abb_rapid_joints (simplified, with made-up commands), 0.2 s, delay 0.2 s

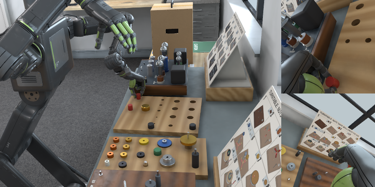R joints 131 65 -85 105 -92 104 -129, 422 -338 453, 0 0 -100, 97 -26 0, 96, tips 15 -12 123, 21 106 124, 4 106 125, -13 107 122, -28 104 102. L joints 86 40 -118 131 41 -96 138, 379 190 42, 1 -1 -100, -77 -63 0, 6, tips 15 -31 124, 15 -61 125, 6 -44 72, -10 -40 64, -21 -39 57. Torso joints 436. Base. Camera 650 -1253 735, -16 89 -42, 99 14 -7
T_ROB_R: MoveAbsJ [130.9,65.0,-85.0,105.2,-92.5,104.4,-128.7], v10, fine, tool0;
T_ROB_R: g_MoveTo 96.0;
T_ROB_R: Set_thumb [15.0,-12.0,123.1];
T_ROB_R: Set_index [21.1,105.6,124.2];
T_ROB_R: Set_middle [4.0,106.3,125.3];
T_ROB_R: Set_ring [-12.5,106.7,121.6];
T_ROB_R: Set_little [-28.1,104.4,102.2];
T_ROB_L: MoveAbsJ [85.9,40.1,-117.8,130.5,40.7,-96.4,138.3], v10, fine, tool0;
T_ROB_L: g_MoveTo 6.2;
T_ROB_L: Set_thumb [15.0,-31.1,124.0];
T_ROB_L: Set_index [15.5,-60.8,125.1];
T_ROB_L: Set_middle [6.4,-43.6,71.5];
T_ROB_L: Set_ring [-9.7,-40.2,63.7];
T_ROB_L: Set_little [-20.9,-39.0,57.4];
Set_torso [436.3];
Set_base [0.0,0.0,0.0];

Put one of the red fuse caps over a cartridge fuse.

T_ROB_R: MoveAbsJ [130.8,65.2,-85.1,105.7,-92.5,104.2,-128.4], v10, fine, tool0;
T_ROB_L: MoveAbsJ [90.8,44.8,-116.2,134.4,44.4,-96.9,134.8], v150, fine, tool0;
T_ROB_L: g_MoveTo 0.0;
T_ROB_L: Set_thumb [16.0,-36.1,123.0];
T_ROB_L: Set_index [16.5,-55.8,124.1];
T_ROB_L: Set_middle [6.5,-43.8,66.6];
T_ROB_L: Set_ring [-9.6,-41.1,59.9];
T_ROB_L: Set_little [-20.9,-40.1,53.8];
Set_torso [438.8];
